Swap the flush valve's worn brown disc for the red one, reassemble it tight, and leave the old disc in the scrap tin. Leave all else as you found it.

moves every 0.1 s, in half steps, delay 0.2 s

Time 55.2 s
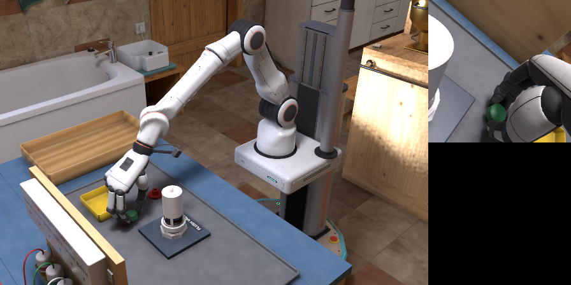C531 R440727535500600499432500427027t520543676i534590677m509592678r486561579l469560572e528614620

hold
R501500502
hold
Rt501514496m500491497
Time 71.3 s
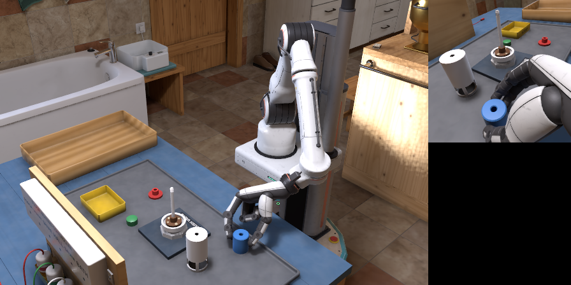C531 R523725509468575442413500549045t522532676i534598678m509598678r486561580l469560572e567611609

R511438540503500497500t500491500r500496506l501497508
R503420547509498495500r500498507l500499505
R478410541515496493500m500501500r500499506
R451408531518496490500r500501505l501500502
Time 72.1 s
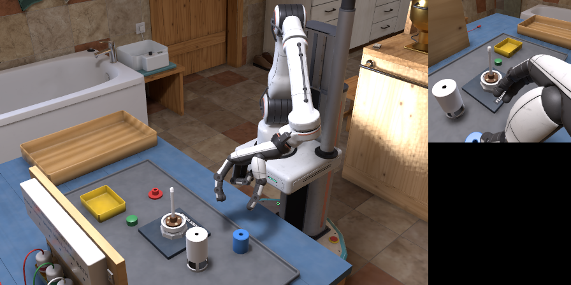C531 R515697522478586455410501545071t522520677i534612678m509612678r486557592l470556582e562603635

R399442502528492489500
R394452499527494491500
R392466498523494494500
R400480497520496496500
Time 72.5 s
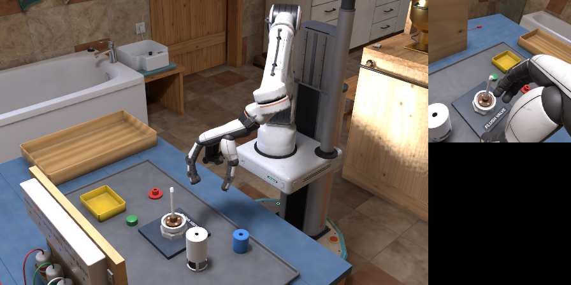C531 R492683523491596475408501539071t522520677i534612678m509612678r486557594l469556584e558604629

R422500499514496497500
R445516499508498499500
R472518499
R491514499501500502500
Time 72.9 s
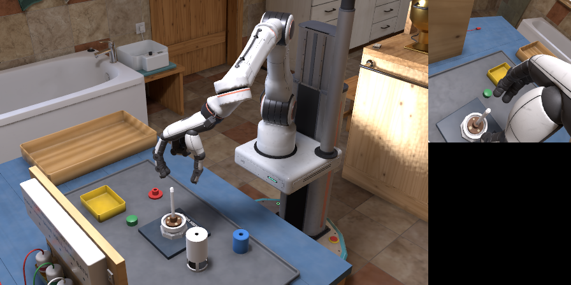C531 R476681523496599486407501536070t522520677i534612678m509612678r486557594l469556584e551607619

R501506502
hold
hold
hold
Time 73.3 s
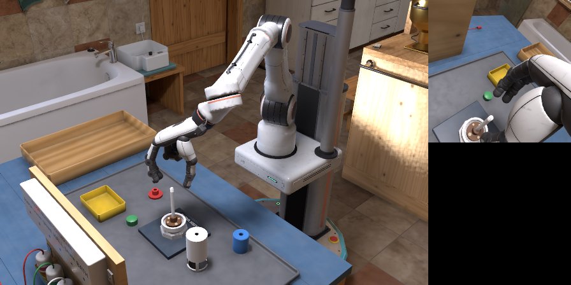C531 R474684523496599487407501536070t522520677i534612678m509612678r486557594l469556584e550608618

R501518502t500505500i500495500m500495500
R501542502
R501566504t499505500i500495500m500495500
R501576504t499504500i500495500m500495500
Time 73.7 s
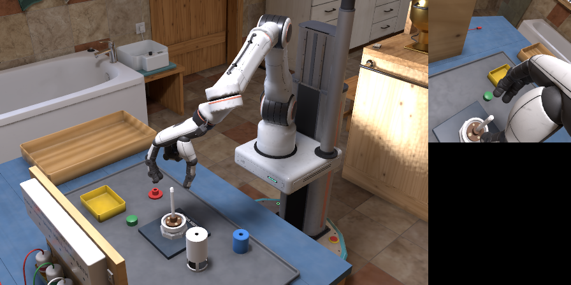C531 R474687523495599487407500536065t522523677i534609678m509609678r486557594l469556584e550608617

R501584504t500504500i500495500m500495500
R501582502t500504500i500494500m500495500
R499574503t500504500i500494500m500495500
R499564503t500504500i500494500m500495500
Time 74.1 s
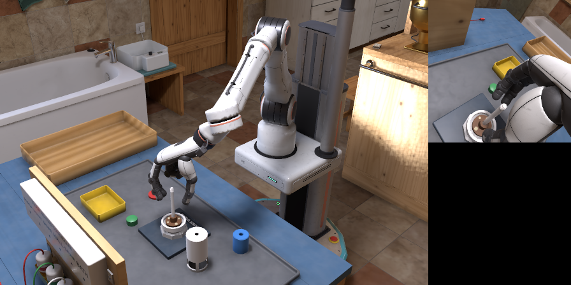C531 R474704523495599487407500536054t521528677i534603678m509603678r486557594l469556584e548610614

R501544504t500505500i500494500m500495500
R501524504t500505500i500494500m500495500
Rt500505500i500494500m500495500
Rt500505500i500494500m500495500
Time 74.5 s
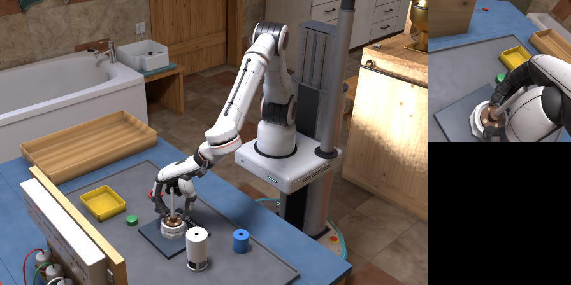C531 R474716523495599487407500536041t521533677i534595678m509596678r486557594l469556584e547612610

R501498502t500505500i500494500m500495500
Rt500505500i500494500m500495500
Rt500505500i500494500m500495500
Rt500505500i500494500m500495500
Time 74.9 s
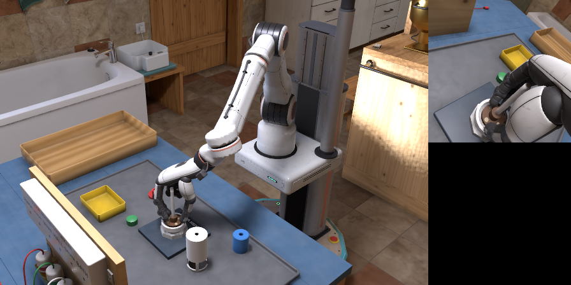C531 R474717523495599487407500536028t522539677i534587678m509590678r486557594l469556584e547612610

Rt500506500i500494500m500495500
Rt500506500i500499500m500495500
R501498504t499506500i499500499m500500499
Rt499501500i499498499m500499500
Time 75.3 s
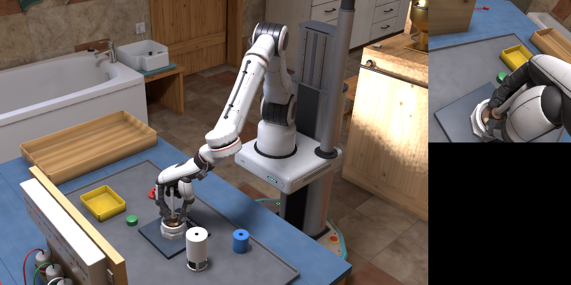C531 R474717523495599487407500536015t522547677i534582679m509584678r486557594l469556584e547612610

Rt500506498i499493498m500496498r500500499l501500499
R501494502t501511496i499489497m500493497r500500496l501500496
R501476502t501515495i498489497m500491497
R501454502r500500496l501501496
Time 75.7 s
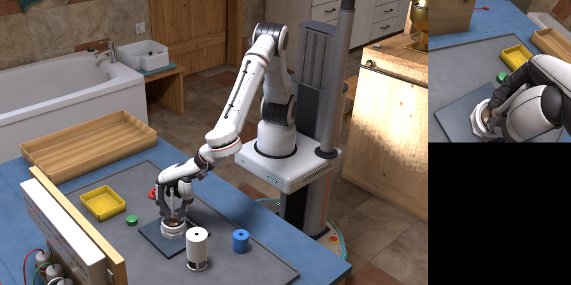C531 R474717523495599487407500536013t521548677i534581678m509584678r486557593l470556584e547612610

R501430502t502514496r500500496l501501496
R501416502r500500496
R501410502r499501496l500501497
R503408501r499501496l500501497
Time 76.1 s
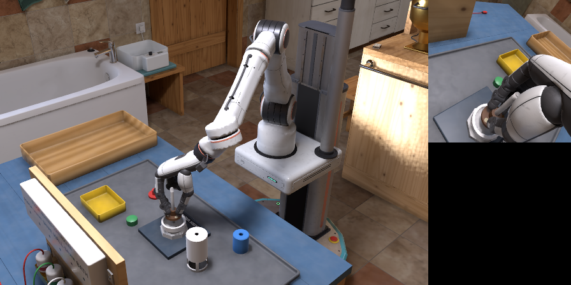C531 R474704523495599487407500536012t521549677i534580679m509583678r487557587l470557578e548610614

R503410501
R499412503r500501496l500501497
R488420508500502500500
R472440518500504500500
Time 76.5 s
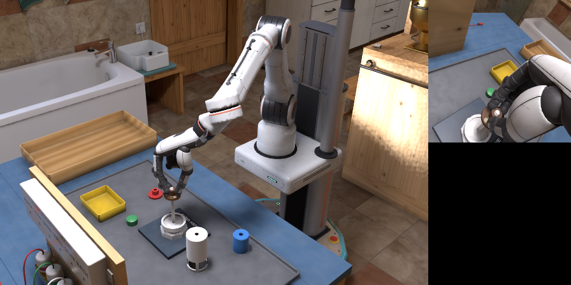C531 R474687523495599487407500536012t521549677i534580679m509583678r486558583l470558575e550608618

R445476531500508500500r500502499l500501499
R425508540500510500500
R416534545500514500500
R414544545500516500500r499502499
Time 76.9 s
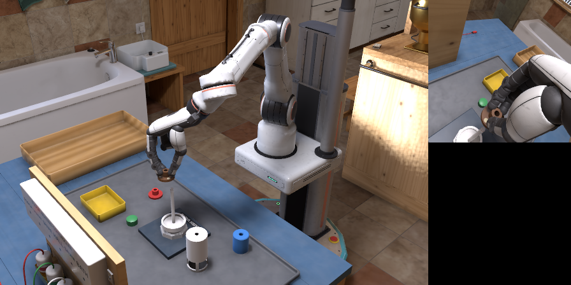C531 R466678527495599487408500540012t521548677i534580679m509583678r486559580l469560573e547608618

R418550544499518503500
R418554544499518503500
R420556543501520502500
R420558543501520502500
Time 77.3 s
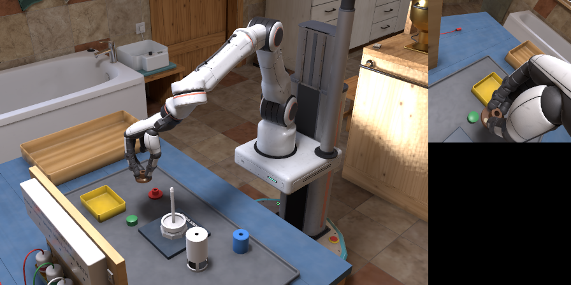C531 R447688536494599487414501551012t521548677i534580679m509583678r486561580l469560572e540611616

R421560543501518502500
R421560543499518503500
R427558539499516503500
R432554535501512502500
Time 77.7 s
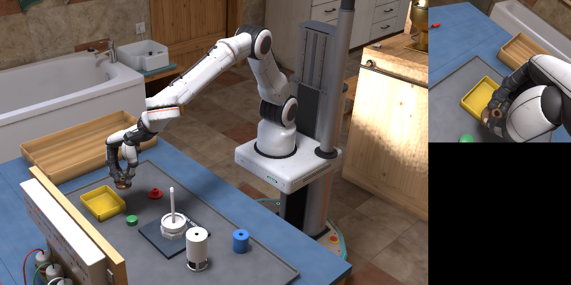C531 R430701545492599489422501562012t521548677i534580679m509583678r486561580l469560572e529617611

R446542528501508502500
R463528521
R479514513
R488508508501502502500
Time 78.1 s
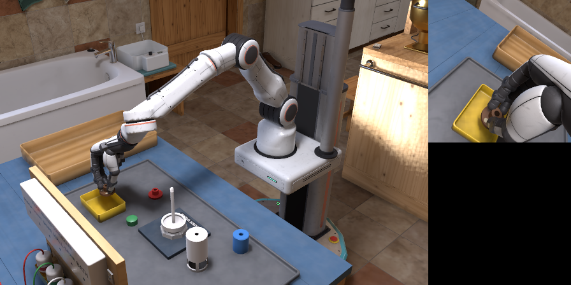C531 R416712552492599489427501568012t521548677i534580679m509583678r486561580l469560572e521622609

R495502504
hold
hold
hold
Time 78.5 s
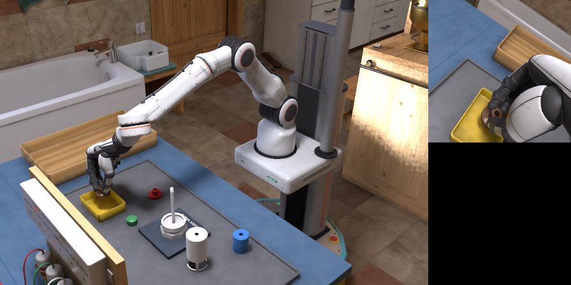C531 R414714553491599489427501569012t521548677i534580679m509583678r486561580l469560572e520623609

hold
Rt503515495i498492497m499493496
R502498499
hold
hold
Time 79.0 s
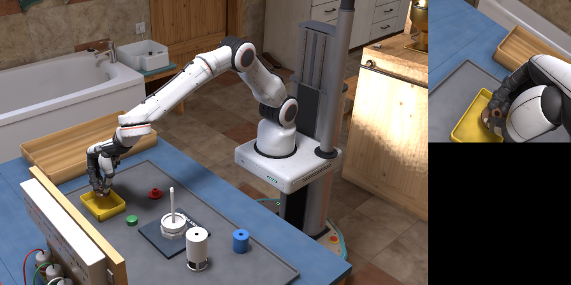C531 R414714553491599489427500569011t522548676i534580679m508582677r486561580l469560572e520623609

hold
R497518505
R494540506
R494556506
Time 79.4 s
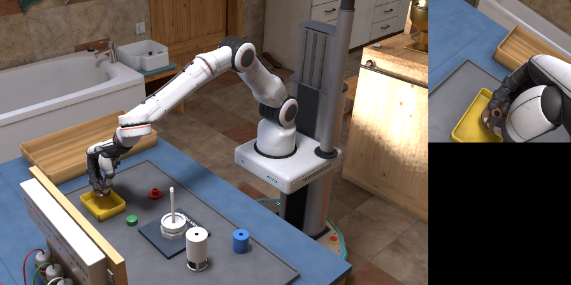C531 R413716553491599490427500569011t523548676i534580679m508582677r486561580l469560572e520624608

R499554503
R501540504
R501524502t501515496i498491497m500494498
R501508502
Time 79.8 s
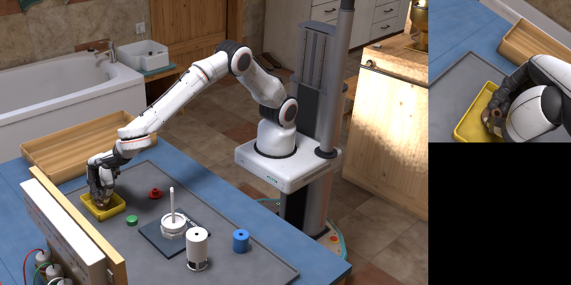C531 R413726554491599490427500569011t523548676i534580679m508582677r486561580l469560572e517626607

hold
hold
R503498501500502500500t500508498i499496499m500497499
Rt500499500i500499500m500499500
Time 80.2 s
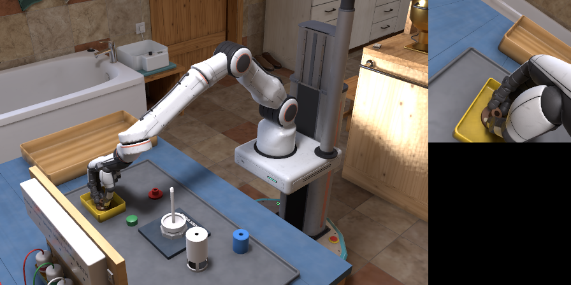C531 R413727554491599490427500569011t522548677i534580679m508582678r486561580l469560572e517627606

Ri500501500m500501500
Rt500499500i500502500m500502500
Rt500499500i500503500m500503500
R501496502t500498500i500503500m500503500
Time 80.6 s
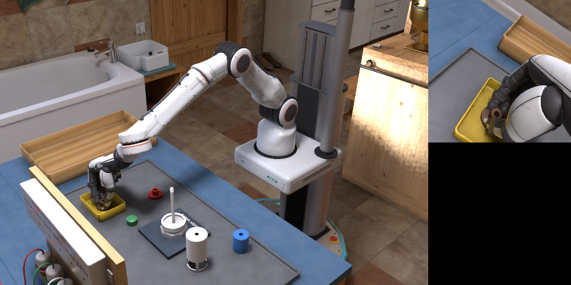C531 R413727554491599490428500569015t522546677i534582679m508584678r486561580l469560572e517627606

R501476502t500492499i499511499m500509499r500497504l501497503
R501454502t500487500i499515499m500513500r501496505l500498504
R505434503t500484500i500518499m500516500r500498508l501497508
R513432506i500512500m500511500r500499506l500499505
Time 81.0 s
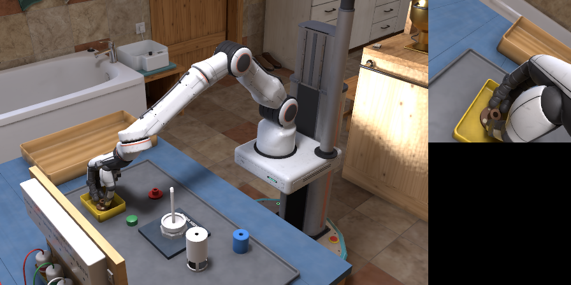C531 R413723554490599490428500569033t522538676i534593678m509593677r486558583l469558575e518625607

R539446517t499495500
R567468530500498500500r500500503l500500502
R587490539500496500500r500500503l501500502
R599500543500494500500r500500503l501500502
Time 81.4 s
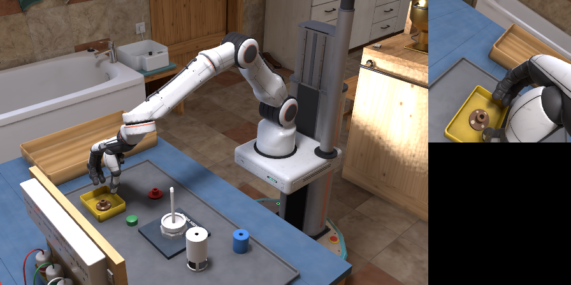C531 R421712557490599489428500569055t521528677i534604678m509604677r486557589l469556580e526618613

R603508544r500500503l501500502
R599512543501496497500
R587514539501496497500l500499502
R572512533501496497500
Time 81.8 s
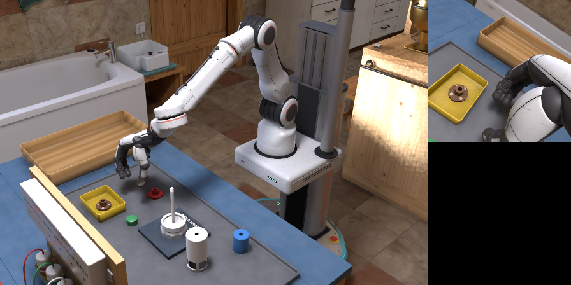C531 R444714567490599489425500566055t521528677i534604678m509604677r486557593l470556583e541608624

R549508522
R527504512l501500500
R510502505
hold
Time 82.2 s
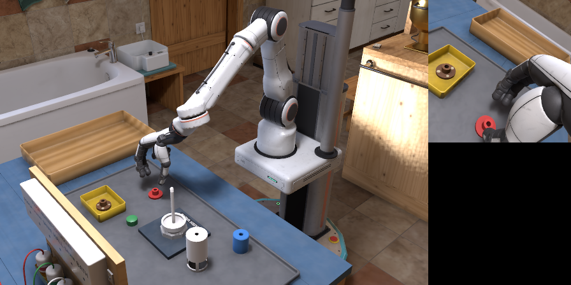C531 R454715571490599489424500565055t521528677i534604678m509604677r486557594l470555584e548605630

hold
R500516500t500503500i500497500m500498500
R502536499t500505500i500495500m500496500
R502550499t500505500i500495500
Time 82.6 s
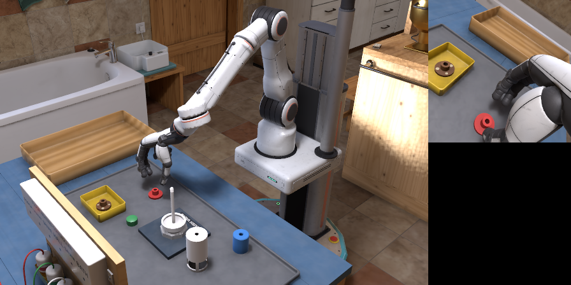C531 R454718571491599489424500565052t521530677i534603678m509603677r486557594l470555584e547605629

R500548500t500505500i500495500m500496500
R500538500t500504500i500495500m500496500
R501526502t500504500i500495500m500496501
R501510502t500504500i500495500m500496501
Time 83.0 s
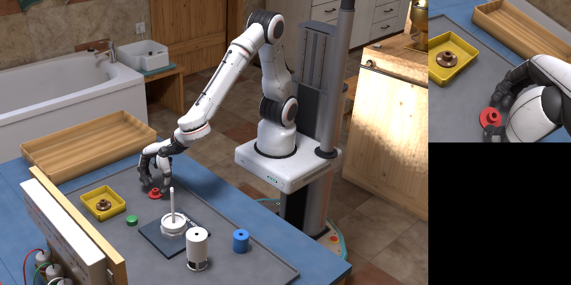C531 R454727570491599489424500565041t521535677i534597678m508598677r486557594l470555584e543607625

Rt500504500i500495500m500495500
R501498502t500504500i500495500m500494500
Rt500505500i500495500m500494500
Rt500505500i500495500m500495500
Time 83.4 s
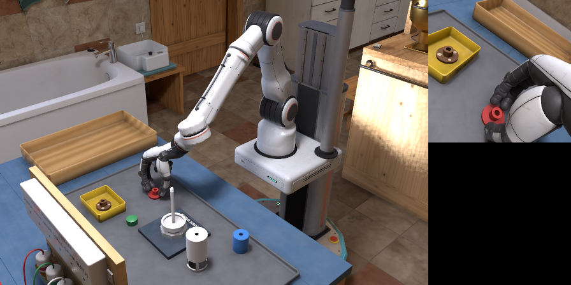C531 R454729571491599489424500565029t521540677i534589678m508591678r486557594l470555584e543607624

Rt500505500i500495500m500494500
Rt500505500i500495500m501495500
Rt500505500i500495500m501495500
Rt500505500i500495500m500494500
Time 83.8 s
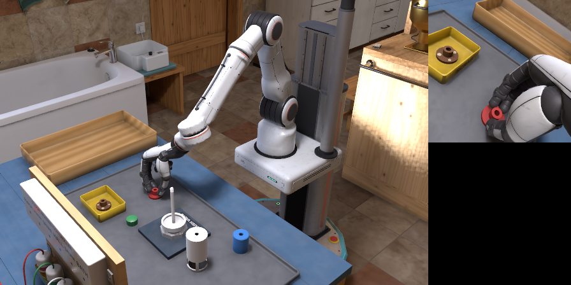C531 R454728571491599489424500565017t522546677i534584678m509585678r486557594l470555584e543607625

R501496502t500503499i500499499m500498499
R501478502t500509497i499497498m499496497r500500498l500500498
R501454497t501514495i499495497m499494496r500500496l501500496
R506424487500496500500t501515495i499493498m499493497r500500496
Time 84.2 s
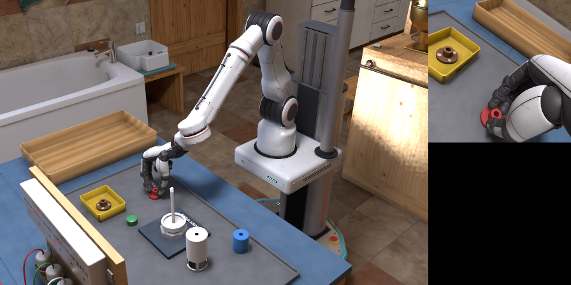C531 R454725570491599489424500565013t522548677i534582678m509583678r486557592l470556583e544607625

R512408473500492500500m500493497r500500496l501501496
R518406460500490500500i498493498r500500496l501501496
R523412450500488500500r500501496
R526414439500484500500r500501496l500501497
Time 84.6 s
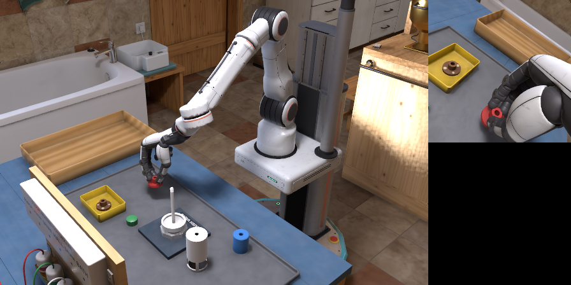C531 R457707564491599488420500560012t522549676i534582678m509583678r486557587l471557578e549605630

R529418436499482498500r500501496l500501497
R530422433499482498500
R530426431499484498500r499501497l500501497
R530432425500484500500
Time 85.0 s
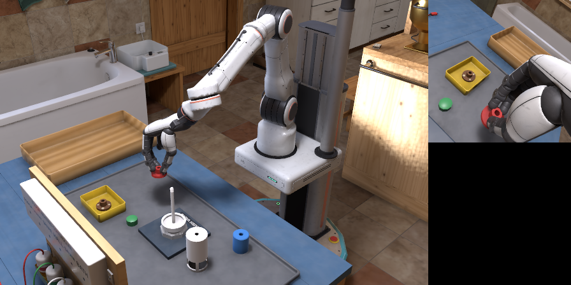C531 R462691551493599488414500551012t522549676i534582678m509583678r486558583l470558575e552604631

R532438424498484501500r499502498
R534444419497486499500
R535456421497488499500
R528490432499490498500t500513497r500502499l500501500
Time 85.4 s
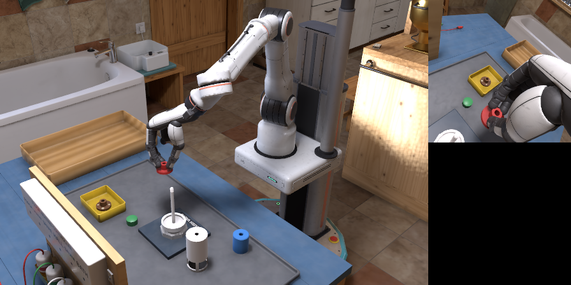C531 R469677534494599487409500541012t522549676i534582678m509583678r486560580l469559573e551605625

R520522453500494500500
R511536475498496501500
R504530494
R499518504
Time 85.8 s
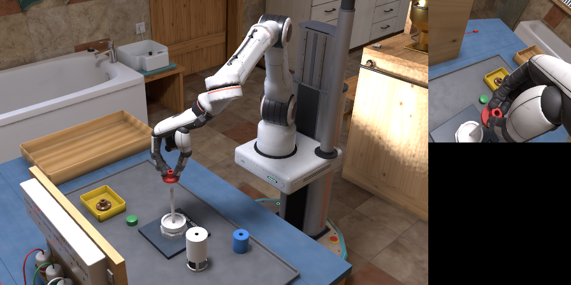C531 R474680522495599488407500536012t522549677i534582678m509583678r486561580l469560572e550608618

R499504504497500499500
hold
hold
hold
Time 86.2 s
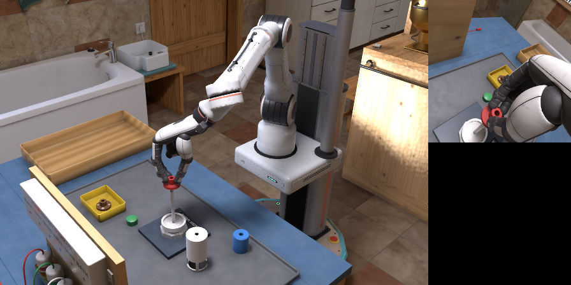C531 R474682522495599486407501536012t522549677i534582678m509583678r486561580l469560572e550608618

hold
R499498504
R497500505
hold
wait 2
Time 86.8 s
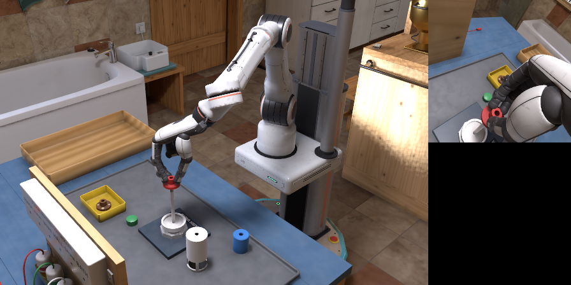C531 R474682523495599486407501536012t522549677i534582678m509583678r486561580l469560572e550608618

R501504502502500499500
R501514502506500498500
R500522500
R498522501
R499518503
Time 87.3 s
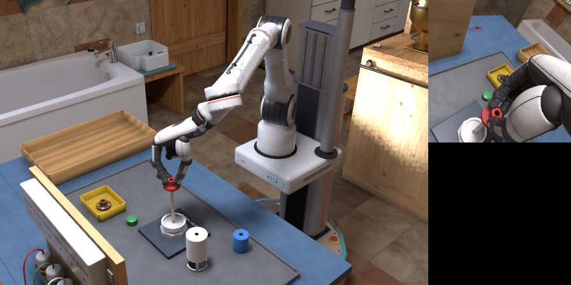C531 R474685523496599489407500536012t522549677i534582678m509583678r486561580l469560572e549609616

R499514504
R501506504
hold
hold
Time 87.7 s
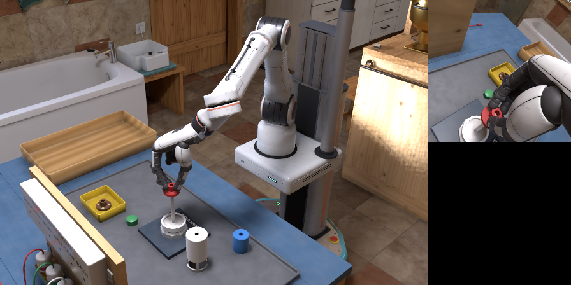C531 R474689523496599489407500536012t522549677i534582678m509583678r486561580l469560572e549609616

hold
R501514502
R501532502
R501558502
R499572503
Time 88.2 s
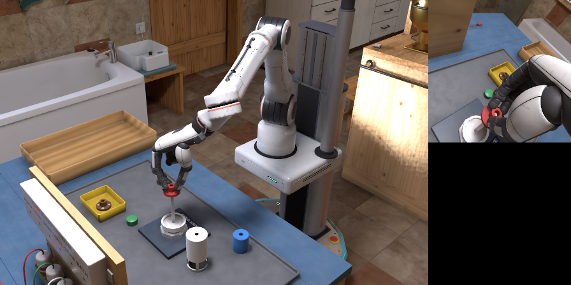C531 R474691523496599489407500536012t522549677i534582678m509583678r486561580l469560572e549609615

R499578504
R501578504
R501562502
R501546502
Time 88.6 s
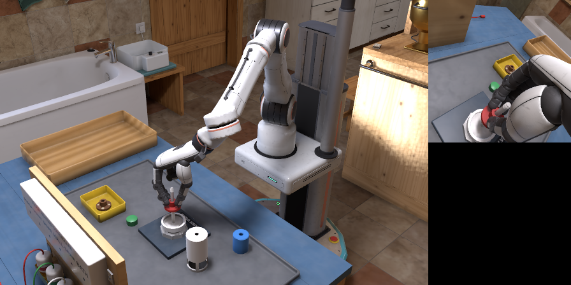C531 R473707523496599489407500536012t522549677i534581678m509583678r486561580l469560572e547611611

R501530504
R501518502
hold
R499500504
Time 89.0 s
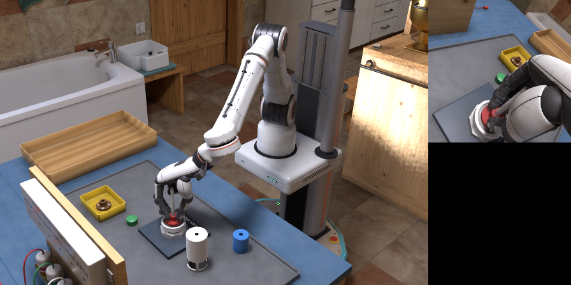C531 R473717523496599489407500536012t521549677i534581678m509583678r486561580l469560572e546612609

hold
hold
R501500502500502500500t500510497i499495499m500495498
Rt500503499i500498499m500498499
